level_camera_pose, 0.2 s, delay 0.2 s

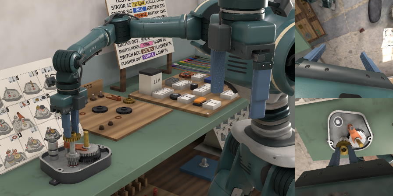R -219 503 1141, 0 100 0, 50 0 87, 24. L 137 217 626, 0 100 0, 33 0 -95, 110. Base. Camera 635, 0 33 94, 100 0 0
R445626535500600500550500587024 L534554406500600500533500405110 B500500500

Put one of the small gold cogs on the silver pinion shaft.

R445629535500600500550500587000
